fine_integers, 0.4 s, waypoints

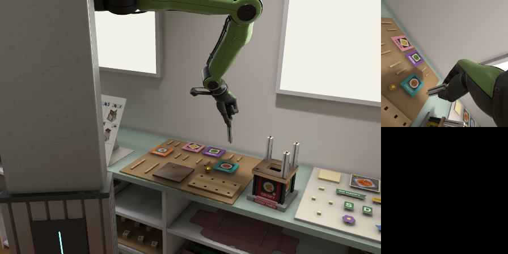R 285 -538 235, -15 -28 -95, 89 -45 -1, 5, tips 16 32 125, 15 60 126, 6 44 68, -10 41 60. Base. Camera -943 -243 685, 93 -11 -35, -11 -99 1
28540,-53829,23456,25096,15557,-4155,532,1574,3195,12490,1547,6049,12568,631,4404,6779,-982,4119,5961,0,0,0

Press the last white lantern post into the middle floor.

28609,-53870,23436,25100,15544,-4164,0,1566,3899,12309,1643,5357,12376,621,4390,6824,-983,4120,5952,4,0,-911
